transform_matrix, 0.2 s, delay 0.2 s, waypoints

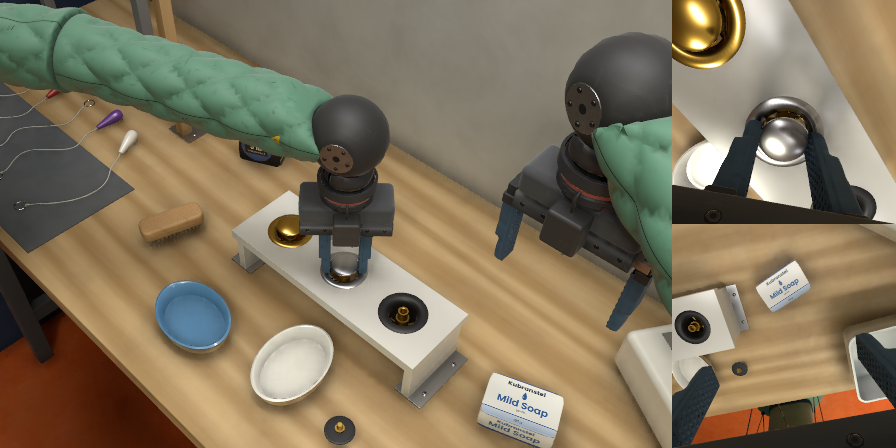R 723 -150 285, 0 0 -100, 0 -100 0, 110. L 720 115 97, 0 0 -100, 68 -73 0, 36. Camera 268 -284 802, 51 47 -72, 69 -73 1
right matrix: 1.000 0.001 -0.002 0.723 0.001 -1.000 -0.002 -0.150 -0.002 0.002 -1.000 0.285; gripper: 0.110
left matrix: 0.734 0.679 -0.003 0.720 0.679 -0.734 0.000 0.115 -0.002 -0.002 -1.000 0.097; gripper: 0.036

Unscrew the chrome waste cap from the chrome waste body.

right matrix: 1.000 0.001 -0.001 0.723 0.001 -1.000 -0.002 -0.150 -0.001 0.002 -1.000 0.286
left matrix: -0.076 0.997 0.000 0.720 0.997 0.076 0.008 0.116 0.008 0.001 -1.000 0.097; gripper: 0.031
